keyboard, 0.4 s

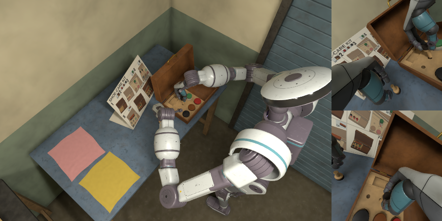R 110 1503 1014, 19 95 -24, -59 30 75, 19, tips 22 38 153, 30 79 154, 6 77 153. L -41 1507 866, 0 100 0, 50 0 -86, 24, tips 22 -36 153, 30 -80 154, 6 -81 155. Base. Camera 1608, 0 85 52, 100 0 0

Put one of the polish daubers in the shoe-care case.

R> a2 f11 w3 x15 L> x1
